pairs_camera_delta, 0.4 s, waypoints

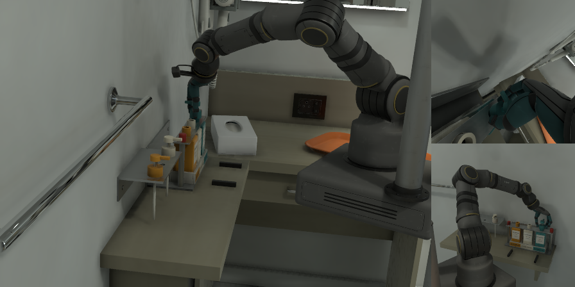R -57 -84 1658, -5 95 30, -18 -31 93, 29, tips 13 17 104, 18 58 106, 3 59 106. Base. Camera 571, 5 -95 -30

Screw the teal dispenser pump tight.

position x=-3 y=+1 z=-1 rotation rx=+2.1 ry=-41.3 rz=-13.0 grip=+21 thumb thumb_x=+0 thumb_y=-10 thumb_z=+0 index index_x=+0 index_y=+12 index_z=+0 middle middle_x=+0 middle_y=+11 middle_z=+0 | base forward=+0 left=+0 turn_left=+0.0
